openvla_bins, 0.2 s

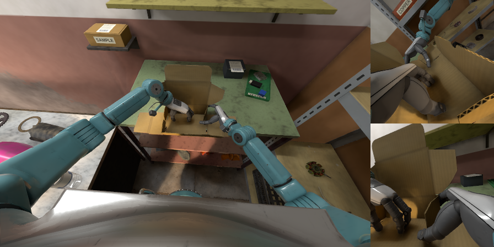R 91 -46 633, -78 5 62, 20 -92 33, 70, tips 15 5 124, 21 90 125, 4 89 125. L -21 -22 635, 0 54 84, -100 2 -1, 57, tips 15 -11 125, 21 -84 126, 4 -83 125. Base. Head 4 57. Camera 1339, 0 -54 -84

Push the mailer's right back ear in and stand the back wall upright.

128 134 134 135 131 126 185 128 128 128 128 128 128 128 128 128 128 128 128 128 128 128 174 128 128 128 128 128 128 128 128 128 128 128 128 128 128
